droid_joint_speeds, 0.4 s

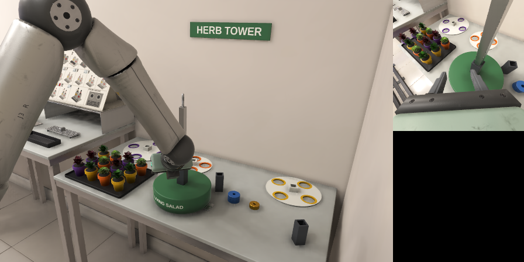R joints 16 27 -5 121 85 46 44, 566 -27 143, 54 54 -65, 70 -71 0, 58. Torso joints 437. Base. Camera -58 -470 560, 82 45 -35, 49 -87 2

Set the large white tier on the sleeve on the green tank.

[-0.33, 0.14, 0.29, -0.08, 0.63, -0.31, -0.22, 0.46, 0.000, 0.000, 0.000, 0.000]
